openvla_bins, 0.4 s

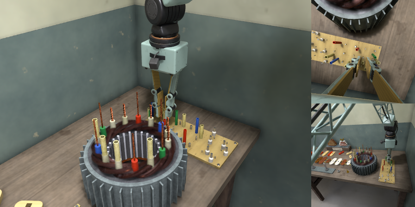R 28 25 912, 1 85 52, -84 -27 46, 21. Camera 565, -1 -85 -52

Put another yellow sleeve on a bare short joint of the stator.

128 128 128 128 128 128 14
